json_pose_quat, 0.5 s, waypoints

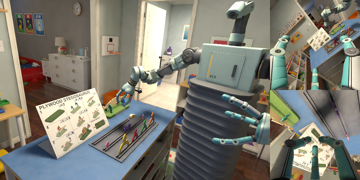R 363 -495 217, 25 -33 -91, 77 64 -2, 24, tips 0 -20 146, 17 10 147, -17 10 146. L 438 148 414, 12 -99 -7, -98 -11 -16, 142, tips 0 82 147, 71 -41 147, -71 -41 147. Base. Camera 989 287 652, -65 -69 -32, -74 67 7
{"right": {"position": [0.363, -0.495, 0.217], "rotation": [0.189, 0.411, 0.886, -0.099], "gripper": 0.024, "thumb": [0.000, -0.020, 0.146], "index": [0.017, 0.010, 0.147], "middle": [-0.017, 0.010, 0.146]}, "left": {"position": [0.438, 0.148, 0.414], "rotation": [0.408, 0.508, -0.527, 0.546], "gripper": 0.142, "thumb": [0.000, 0.082, 0.147], "index": [0.071, -0.041, 0.147], "middle": [-0.071, -0.041, 0.147]}, "base": [0.000, 0.000, 0.000]}

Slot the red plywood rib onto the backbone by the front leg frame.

{"right": {"position": [0.366, -0.398, 0.190], "rotation": [0.213, 0.113, 0.970, -0.029], "index": [0.017, 0.011, 0.147], "middle": [-0.017, 0.010, 0.147]}, "left": {"position": [0.437, 0.149, 0.415], "rotation": [0.407, 0.507, -0.527, 0.547]}}
